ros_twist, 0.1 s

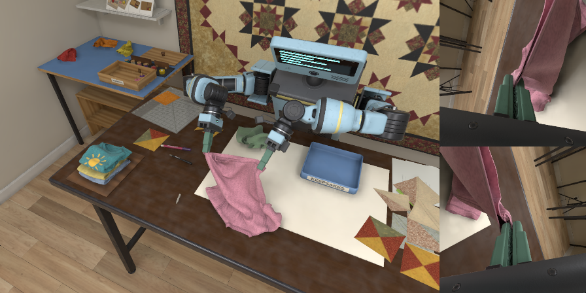R 619 -250 190, 71 18 -68, 70 -7 71, 3. L 620 -38 203, 70 -19 -69, -71 -8 -70, 3. Base. Camera 1265 152 900, -65 -35 -68, -46 89 -1

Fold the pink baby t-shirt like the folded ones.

right_twist: {linear: {x: -0.041, y: -0.036, z: -0.021}, angular: {x: 0.00, y: 0.00, z: 0.00}}
right_gripper: {position: 0.006}
left_twist: {linear: {x: -0.045, y: -0.017, z: -0.047}, angular: {x: -0.01, y: 0.04, z: 0.00}}
left_gripper: {position: 0.000}
cmd_vel: {linear: {x: 0.000, y: 0.000}, angular: {z: 0.00}}
